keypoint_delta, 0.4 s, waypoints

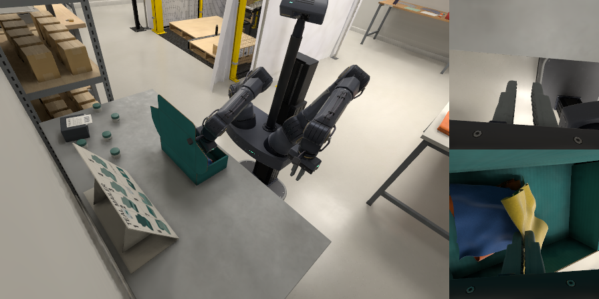R -46 770 802, -31 88 35, -59 -47 66, 2. L 357 704 614, 0 100 1, -67 -1 74, 18. Base. Camera 885, 7 69 72, 99 -10 0

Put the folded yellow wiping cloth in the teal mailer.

R510513489497498502503502496 L500500500 B500500500
